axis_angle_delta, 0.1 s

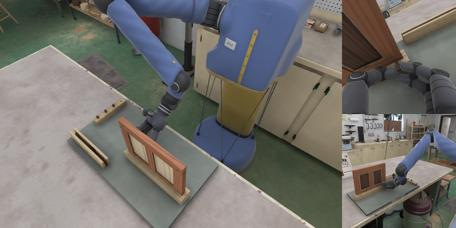R 813 -92 62, 83 -7 -55, -32 -87 -38, 2, tips 0 -15 159, 15 12 161, -15 7 159. Base. Camera 1107 356 890, -48 -42 -77, -63 77 -3

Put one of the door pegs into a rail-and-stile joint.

position: 0.0 0.0 0.0; gripper: 0.0; thumb: 0.0 0.2 -0.1; index: 0.0 -0.6 -0.3; middle: 0.0 0.0 0.0
base: 0.0 0.0 0.0
